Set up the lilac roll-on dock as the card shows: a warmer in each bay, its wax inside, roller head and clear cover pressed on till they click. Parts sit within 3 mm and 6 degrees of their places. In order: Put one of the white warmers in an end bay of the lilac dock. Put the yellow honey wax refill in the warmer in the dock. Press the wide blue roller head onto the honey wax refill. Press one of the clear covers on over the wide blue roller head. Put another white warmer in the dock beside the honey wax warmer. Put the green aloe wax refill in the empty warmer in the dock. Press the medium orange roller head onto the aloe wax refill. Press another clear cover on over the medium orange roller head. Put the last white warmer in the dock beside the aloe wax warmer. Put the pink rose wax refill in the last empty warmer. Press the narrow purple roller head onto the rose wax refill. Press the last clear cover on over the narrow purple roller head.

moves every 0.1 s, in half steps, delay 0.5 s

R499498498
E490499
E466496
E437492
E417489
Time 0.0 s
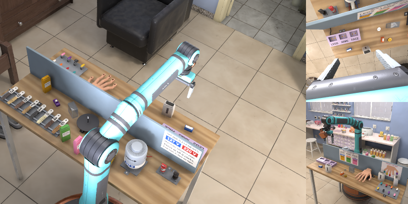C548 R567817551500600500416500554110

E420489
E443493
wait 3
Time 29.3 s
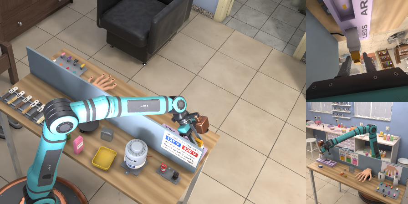C548 R601868514560570461554501584036

R477432512
R475428516
R477446527501498502500
R483470540502496503508
R485504562503492505500
R486530582507490507500
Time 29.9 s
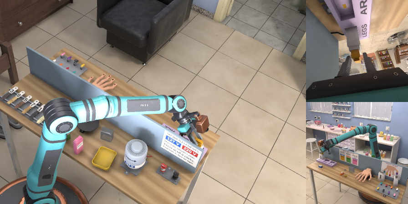C548 R600865514560570461554501584036

R483556607508488509500
R482572622508486514500
R483580627508484514500
R486580620508484514500
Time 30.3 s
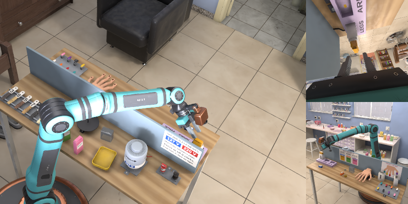C548 R597856518560570462553501585044

R491574599507488510500
R496570575506490508500
R503562545503494507500
R507552521
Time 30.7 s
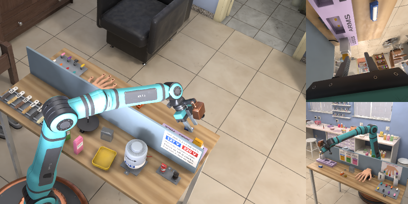C548 R595863534558575468548500588044

R505534507
hold
hold
hold
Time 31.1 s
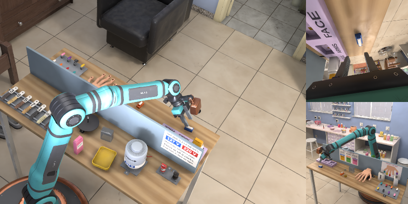C548 R593877552555579475541500591044

R505510496
R510524493502502499500
R516540491
R515542494
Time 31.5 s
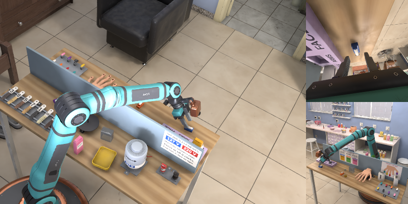C548 R594884555554581476540501592044

R510534493
R507522495
R503510497
hold
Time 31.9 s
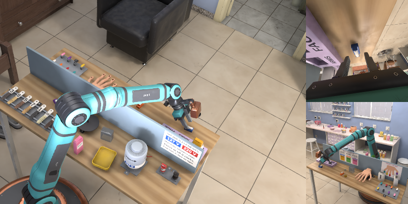C548 R596887555554581477540500592044

hold
R497496499500500500486
R497498499
hold
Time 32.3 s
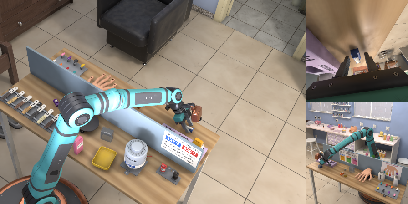C548 R598893554554581477541500591044

hold
R498496501499500498482
hold
hold
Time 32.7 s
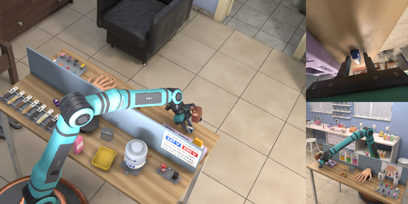C548 R598893554554581476541500591030

R497498499500500500500
R497496499
R497492499
R497484499
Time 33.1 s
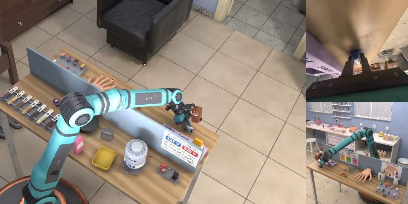C548 R598893554554581476541500591022

R497470499
R497458499
R497452499
R497458499
R497470499
hold
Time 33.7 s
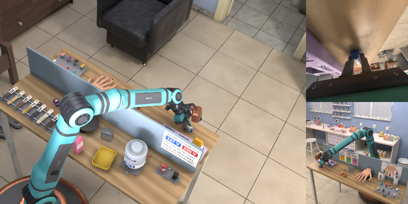C548 R598893554554581476541500591021

hold
hold
R500474491
R501450478500502500500
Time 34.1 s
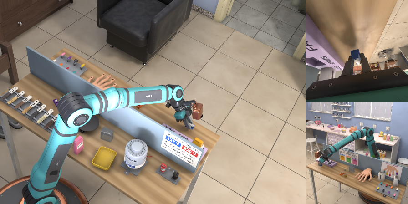C548 R598886554554581476541500591021

R502424451500506500500
R503412424500508500500
R507406400500512500500
R507402384500514500500
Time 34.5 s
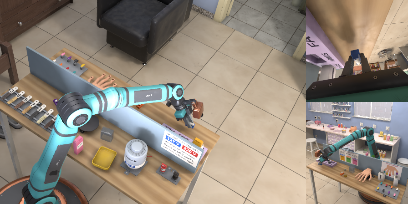C548 R598884553554581476541500591021

R507408383499514498500
R508414390499512498500
R506428403499510498500
R506444416498510501500
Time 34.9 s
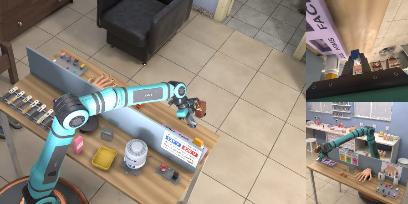C548 R599873545553581475543500590021

R503466433498508501500
R501488448500506500500
R501514467499504498500
R500528481
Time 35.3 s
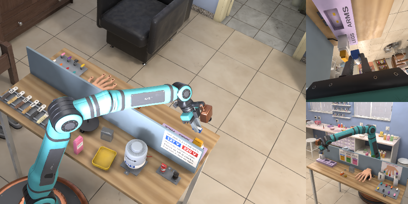C548 R600858526551581471550499587021

R497526492
hold
hold
hold
